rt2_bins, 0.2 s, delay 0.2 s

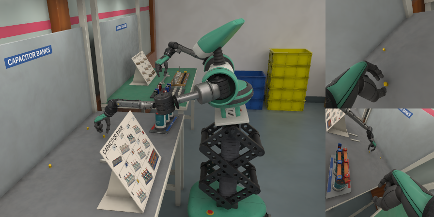R 448 -278 281, 1 1 -100, 76 64 2, 17, tips 15 25 124, 15 69 126, 6 44 74, -10 40 66, -21 39 59. L 731 171 44, 0 -2 -100, -98 20 0, 25, tips 15 -26 124, 24 -67 125, 6 -67 125, -10 -40 66, -21 -39 60. Base. Camera 85 1673 784, 17 -92 -36, -98 -17 -3

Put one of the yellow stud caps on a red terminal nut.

0 128 128 128 128 128 128 210 128 128 128 128 128 128 128 128 128 128 128 128 128 128 128 127 129 123 129 129 136 188 128 128 128 128 128 128 128 128 128 128 128 128 128 128 128 128 128 128
